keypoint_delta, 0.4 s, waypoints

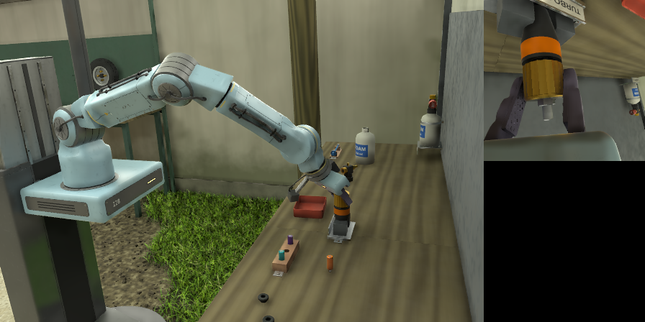R 220 435 1039, 51 82 25, -43 -1 90, 40. Base. Camera 534, -2 30 95, 100 7 0

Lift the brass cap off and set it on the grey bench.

R500496495495501517496501499 B500500500
